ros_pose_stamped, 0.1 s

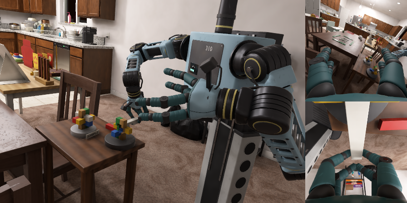R 255 -250 847, -31 -22 -92, 53 -84 2, 17, tips 18 -16 130, 19 17 131, -19 5 126, -19 -5 127. L 406 268 1125, 65 -76 -7, -69 -63 36, 112, tips 19 66 131, 19 -66 131, -19 -66 131, -19 66 131. Base. Camera 602 697 1251, -38 -88 -30, -92 36 11
right_pose: {position: {x: 0.2550, y: -0.2496, z: 0.8466}, orientation: {x: 0.943, y: 0.271, z: -0.183, w: 0.064}}
right_gripper: {position: 0.0166}
right_thumb: {thumb_x: 0.0183, thumb_y: -0.0156, thumb_z: 0.1301}
right_index: {index_x: 0.0186, index_y: 0.0172, index_z: 0.1310}
right_middle: {middle_x: -0.0186, middle_y: 0.0048, middle_z: 0.1264}
right_ring: {ring_x: -0.0186, ring_y: -0.0054, ring_z: 0.1265}
left_pose: {position: {x: 0.4064, y: 0.2678, z: 1.1253}, orientation: {x: 0.709, y: -0.180, z: 0.557, w: 0.393}}
left_gripper: {position: 0.1117}
left_thumb: {thumb_x: 0.0186, thumb_y: 0.0661, thumb_z: 0.1310}
left_index: {index_x: 0.0186, index_y: -0.0662, index_z: 0.1310}
left_middle: {middle_x: -0.0186, middle_y: -0.0662, middle_z: 0.1310}
left_ring: {ring_x: -0.0186, ring_y: 0.0662, ring_z: 0.1310}
base: {forward: 0.0000, left: 0.0000, turn_left: 0.000}

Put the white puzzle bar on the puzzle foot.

right_pose: {position: {x: 0.2610, y: -0.2456, z: 0.8472}, orientation: {x: 0.943, y: 0.271, z: -0.183, w: 0.064}}
right_gripper: {position: 0.0018}
right_thumb: {thumb_x: 0.0183, thumb_y: 0.0069, thumb_z: 0.1196}
right_index: {index_x: 0.0186, index_y: -0.0198, index_z: 0.1080}
right_middle: {middle_x: -0.0186, middle_y: -0.0153, middle_z: 0.1136}
right_ring: {ring_x: -0.0186, ring_y: 0.0156, ring_z: 0.1126}
left_pose: {position: {x: 0.4062, y: 0.2677, z: 1.1253}, orientation: {x: 0.709, y: -0.180, z: 0.557, w: 0.393}}
base: {forward: 0.0001, left: -0.0002, turn_left: 0.000}
